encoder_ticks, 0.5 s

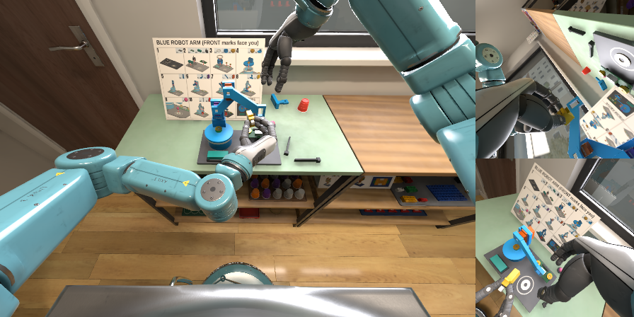R joints 99 23 -57 81 75 -99 46, 571 -86 1062, -31 14 -94, 94 22 -28, 60, tips 15 9 124, 24 84 125, 7 84 125. L joints 73 18 -93 128 -29 -81 -3, 494 -36 994, 99 16 -2, -16 98 -7, 8, tips 16 -35 125, 24 -59 125, 7 -58 126. Torso joints 228. Base. Camera 175 1 1273, 59 0 -80, 1 -100 0
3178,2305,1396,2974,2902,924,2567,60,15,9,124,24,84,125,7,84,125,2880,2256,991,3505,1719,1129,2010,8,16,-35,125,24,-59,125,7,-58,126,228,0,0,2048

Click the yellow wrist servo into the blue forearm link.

3246,2215,1244,2892,2894,882,2679,60,15,9,124,24,84,125,7,84,125,2891,2219,940,3368,1667,1241,2036,0,17,-57,117,22,-50,122,6,-45,120,228,0,0,2048
